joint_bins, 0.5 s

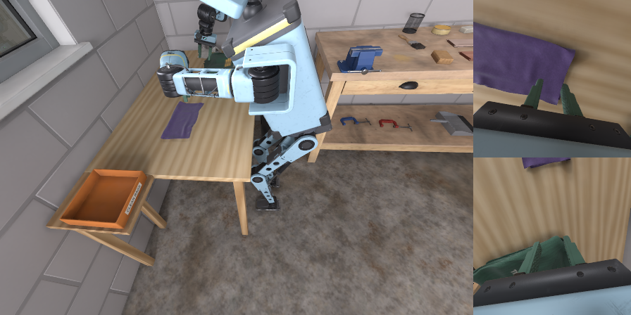R joints 147 72 -115 135 -93 80 -28, 408 -306 991, 26 0 -97, 97 0 26, 44. L joints 112 -7 -99 71 -95 83 79, 490 -95 862, 5 5 -100, 1 -100 -5, 36. Torso joints 415. Base. Camera 49 820 1481, 14 -62 -77, -99 -12 -8

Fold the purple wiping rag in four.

128 128 128 128 128 128 128 102 122 116 125 107 127 126 119 78 128 128 128 128
